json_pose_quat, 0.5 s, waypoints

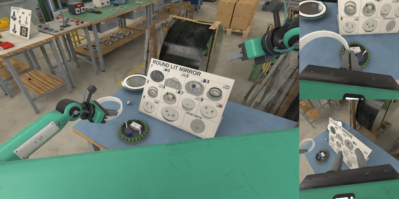R 582 -378 422, 76 20 -62, 25 -97 0, 36. L 677 65 139, 45 -66 -59, -83 -56 0, 4. Base. Camera 83 -36 686, 77 -8 -63, -12 -99 -2
{"right": {"position": [0.582, -0.378, 0.422], "rotation": [0.055, -0.894, -0.115, -0.430], "gripper": 0.036}, "left": {"position": [0.677, 0.065, 0.139], "rotation": [0.209, 0.789, -0.418, 0.399], "gripper": 0.004}, "base": [0.000, 0.000, 0.000]}

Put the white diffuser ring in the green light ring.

{"left": {"position": [0.618, -0.031, 0.119], "rotation": [0.243, 0.753, -0.477, 0.383], "gripper": 0.000}}
